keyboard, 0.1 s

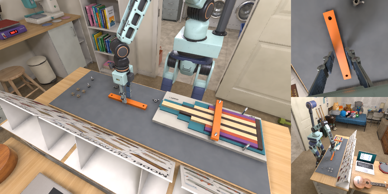R -110 553 560, 0 100 0, 42 0 91, 38. Base. Camera 610, -1 71 71, 100 1 0

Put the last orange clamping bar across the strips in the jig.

> f5 x1
